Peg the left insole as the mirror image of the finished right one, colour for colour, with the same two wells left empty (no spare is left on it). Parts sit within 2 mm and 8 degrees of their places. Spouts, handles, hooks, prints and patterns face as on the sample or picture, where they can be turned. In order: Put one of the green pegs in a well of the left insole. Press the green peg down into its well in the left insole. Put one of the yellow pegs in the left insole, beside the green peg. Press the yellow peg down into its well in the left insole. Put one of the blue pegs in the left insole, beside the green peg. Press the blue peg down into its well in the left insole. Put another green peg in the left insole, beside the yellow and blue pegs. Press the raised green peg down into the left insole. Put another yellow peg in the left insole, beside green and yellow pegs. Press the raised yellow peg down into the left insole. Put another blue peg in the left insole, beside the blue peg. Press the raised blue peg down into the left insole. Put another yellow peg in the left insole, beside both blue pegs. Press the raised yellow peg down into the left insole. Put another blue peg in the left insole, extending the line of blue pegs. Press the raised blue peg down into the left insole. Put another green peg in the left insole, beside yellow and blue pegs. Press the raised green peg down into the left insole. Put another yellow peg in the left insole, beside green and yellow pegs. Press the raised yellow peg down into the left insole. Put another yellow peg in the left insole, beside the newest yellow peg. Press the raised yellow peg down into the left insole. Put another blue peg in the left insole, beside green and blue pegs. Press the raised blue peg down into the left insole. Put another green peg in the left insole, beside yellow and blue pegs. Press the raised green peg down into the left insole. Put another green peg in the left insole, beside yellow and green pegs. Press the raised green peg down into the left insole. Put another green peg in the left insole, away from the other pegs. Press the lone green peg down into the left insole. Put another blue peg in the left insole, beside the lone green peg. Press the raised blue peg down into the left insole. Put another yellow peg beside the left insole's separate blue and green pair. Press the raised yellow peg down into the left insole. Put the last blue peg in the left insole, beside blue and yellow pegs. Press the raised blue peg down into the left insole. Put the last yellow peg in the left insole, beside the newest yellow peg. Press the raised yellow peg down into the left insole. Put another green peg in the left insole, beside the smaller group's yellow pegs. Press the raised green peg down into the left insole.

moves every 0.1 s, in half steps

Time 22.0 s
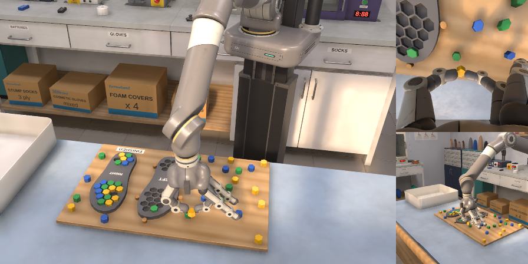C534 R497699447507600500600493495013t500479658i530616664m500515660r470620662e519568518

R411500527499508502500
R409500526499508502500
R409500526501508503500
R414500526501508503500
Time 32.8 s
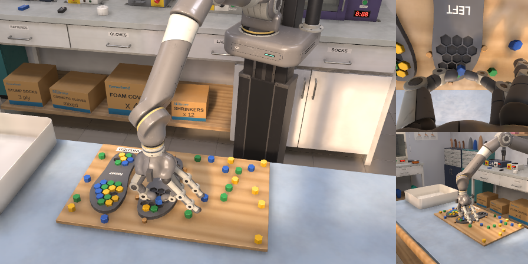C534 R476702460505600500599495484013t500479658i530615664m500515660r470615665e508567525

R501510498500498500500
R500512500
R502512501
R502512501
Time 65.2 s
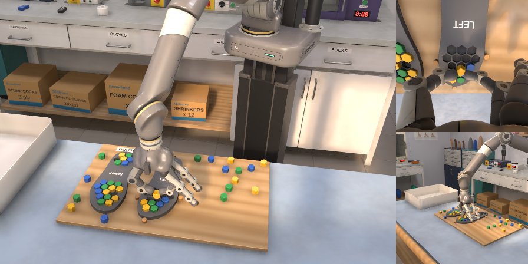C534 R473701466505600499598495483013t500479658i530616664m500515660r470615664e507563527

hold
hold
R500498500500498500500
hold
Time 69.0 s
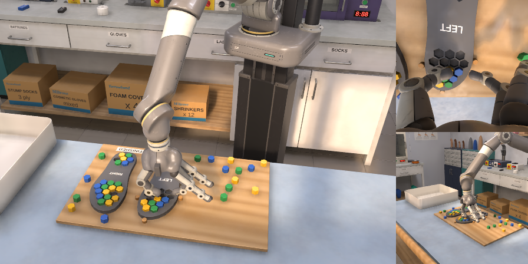C534 R482702468510599499599490494034t500467663i530623658m500525660r470623658e506561529

R575496562500470500500t500505496e523448513
R584500567502470501500t500506496
R586498568502468501500
R585500570501468498500
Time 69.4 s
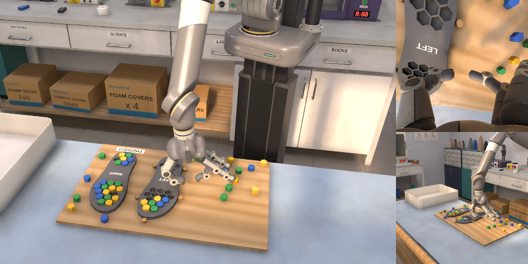C534 R500702482509600501598490518029t500472658i530623658m500525660r470623658e511550532

R585500570501470498500
R585500570503470499500
R580500566503470499500
R562506551500470500500
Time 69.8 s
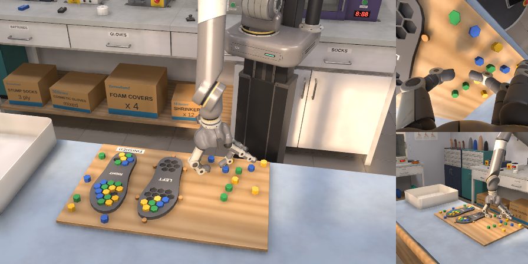C534 R519702497509599504591490540029t500473658i530623658m500525660r470623658e517542534

R542510535500472500500
R527512521503480499500
R515510512503488499500
R506506507
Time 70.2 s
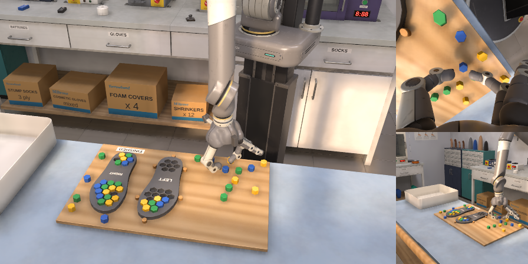C534 R526704503508599506583490554029t500473658i530623658m500525660r470623658e520542532

R501500503500498500500
hold
hold
R502510501t500503500m500495500r500502498
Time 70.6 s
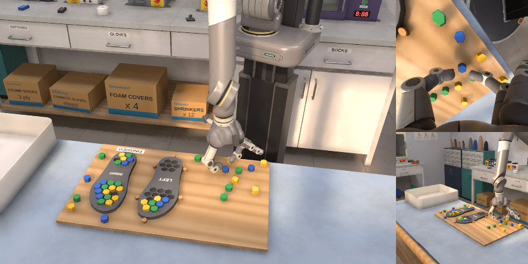C534 R526704503508599506583490555029t500473658i530623658m500525660r470623658e520542532

R506518502
R504516501t500503500m500495500
R501512503t500504500m500495500r500502498
R499508502m500495500
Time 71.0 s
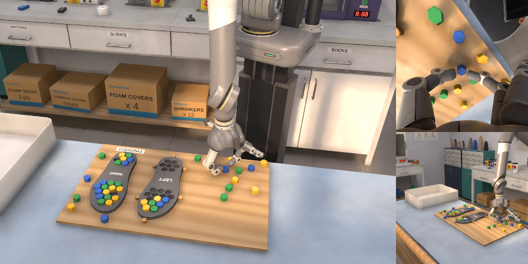C534 R527707504508599506583490555020t500476658i530623658m500519660r470623659e520545530

Rt500504500m500495500
Rt500504499m500495499
Rt500504499m500495499
R500498500t500500499i500501499m500498499r500502498
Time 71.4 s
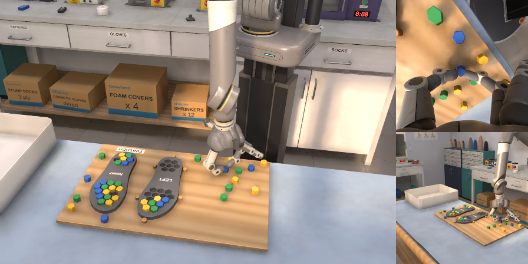C534 R527708504508599506583490555013t500479658i530623658m500515661r470622659e520545530

R500494500i500499501r500500499
R500490500i500498502r500499501
R500484500t500502499i500498502m500497499
R495474496500504500500i500498502r500501499e506480513
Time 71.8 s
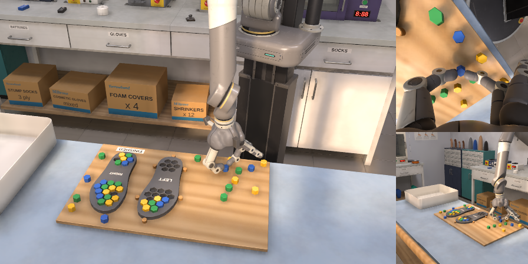C534 R527705504508599506583490555013t500479658i530622660m500514660r470619662e520543532

R488470491500510500500e505478517
R472476477500518500500
R454484464499524502500r500498501
R441492452499528502500r500497502
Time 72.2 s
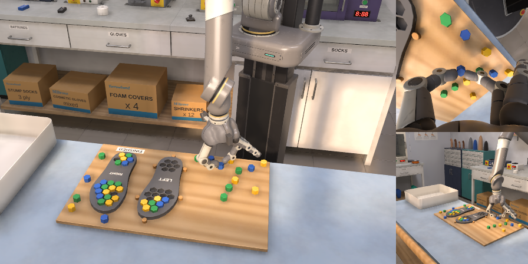C534 R520700499508600504589491544013t500479658i530620661m500515660r470619661e519540534

R434498448499528502500i500499500r500496503
R432500447499528502500
R430500446499528504500
R433500445499528504500i500497502
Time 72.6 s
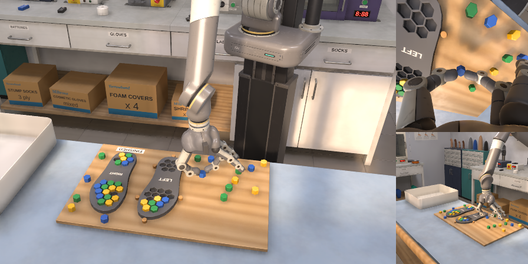C534 R505700487508600503597492523013t500479658i530618662m500515660r470616664e514546533

R433500445499528502500e491530484
R432500447499528502500
R434500448499526504500
R446500456499528504500
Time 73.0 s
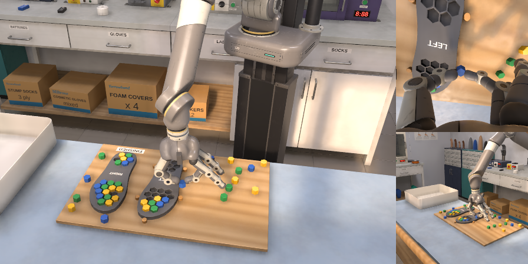C534 R490700475506600501600494502013t500479658i530616664m500515660r470616664e512553530

R461502468499526504500
R474504478499520504500
R483504487499514502500
R491506495499508502500
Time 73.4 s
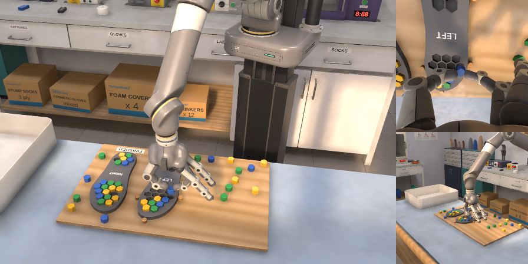C534 R484701470505600500599495486013t500479658i530616664m500515660r470616664e511557527

R495508496497504501500
R501506498
hold
hold
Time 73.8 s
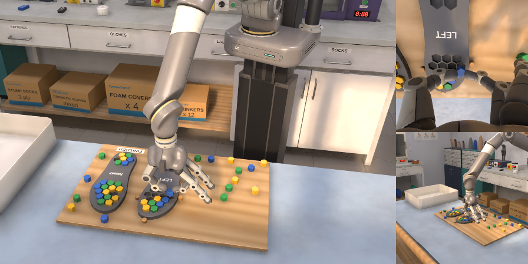C534 R483702469504600499599495484013t500479658i530616664m500515660r470616664e511558527

hold
R500504500
R502508501
R502512501
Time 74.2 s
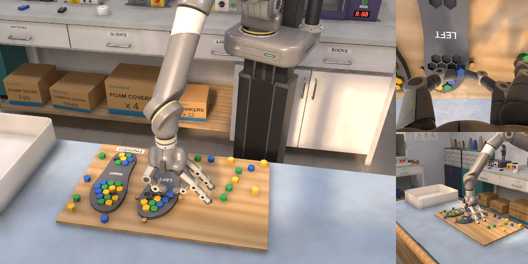C534 R483703469504600499599495484013t500479658i530616664m500515660r470616664e511559527

R502512501
R502512501
R500512500
hold
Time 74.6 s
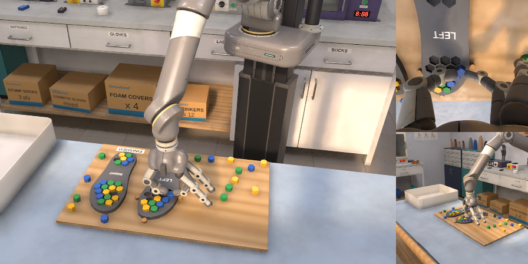C534 R484705469504600499599495484013t500479658i530616664m500515660r470616664e511560526

hold
Rt500501500
R500502500m500499500
R500498500t500499500m500501500
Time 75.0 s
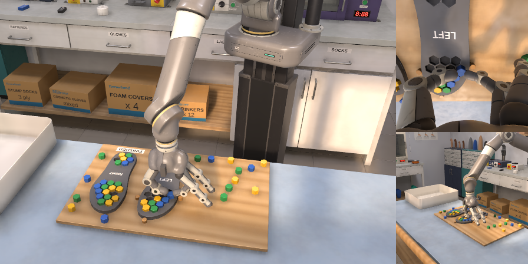C534 R484705469504600499599495484013t500479658i530616664m500515660r470616664e511561526

R500494500t500498500m500502500
R502488501501500498500t500496500m500504500
R504484501t500498500i500504497m500506500r500504497
R513488499500500496500i500506495r500506495
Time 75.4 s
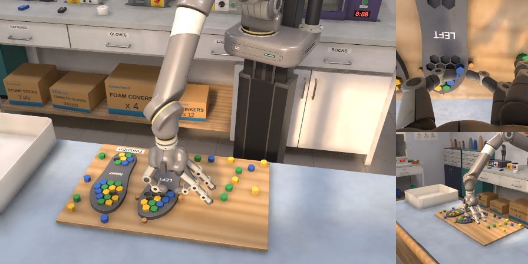C534 R484703469506600499599494484020t500476658i530617663m500519660r470617663e511559527

R523496496498500493500i500507494r500507494
R520502497500500494500i500506496r500506495
R516506497500500496500
R510514497i500502499
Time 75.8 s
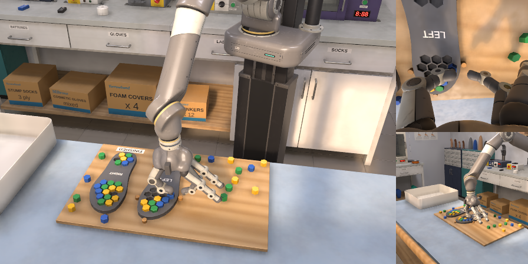C534 R489703468510600498598490484022t500476658i530624657m500521660r470624657e510559527

R502522501
R499526502501500498500
R499530504
hold
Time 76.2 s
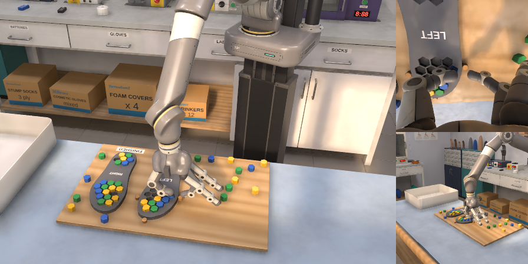C534 R488706469509600498598490484019t500480654i530625657m500521660r470624657e509562526

R504520501t500497505
Rt500496506
Rt500495507
R506514500t500490508m500503500
R506500500t500488508
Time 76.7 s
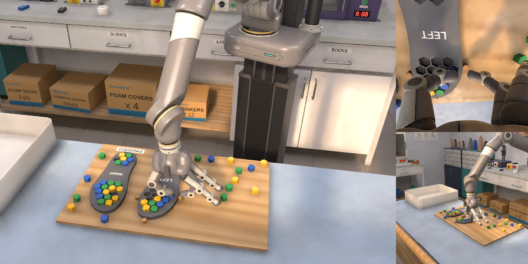C534 R488706469509600498598491484019t500480654i530625657m500522660r470624657e509562526

R508484501t500487508
R520478503501502498500t500488506
R539480504t500494502
R569486504498504499500t500502498
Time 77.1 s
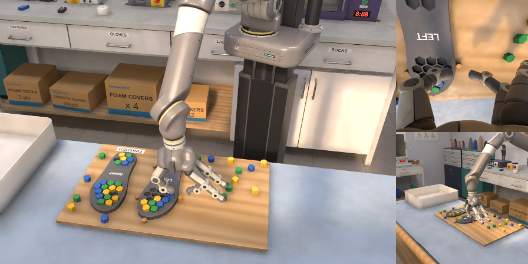C534 R493702469510600498598490483034t500468662i530625657m500524661r470624657e512557527

R592496504t500505496e549470488
R602500506500504500500t500505497
R598500506
R578504503501504498500t500502499
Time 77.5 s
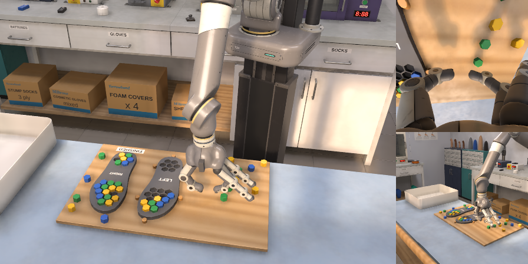C534 R514702470510600497597490480029t500472659i530624657m500524661r470624657e523551525

R554510503501504498500
R533512502
R521510501500502500500
hold
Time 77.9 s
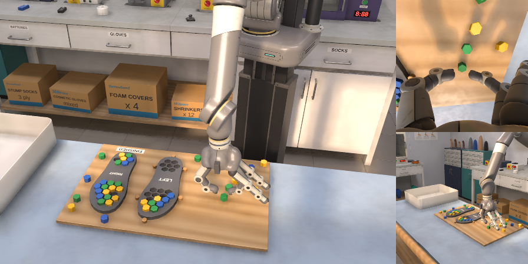C534 R523704470510599497597490478028t500473658i530625657m500524661r470624657e528551523

hold
R499500502
hold
hold
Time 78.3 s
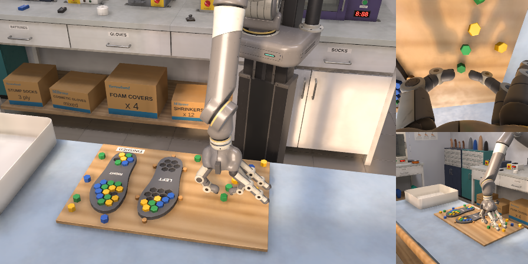C534 R523704470510599497597490477028t500473658i530625657m500524661r470624657e528551523

hold
R500508500t500504500m500494500
R502516501
R502518501t500504500
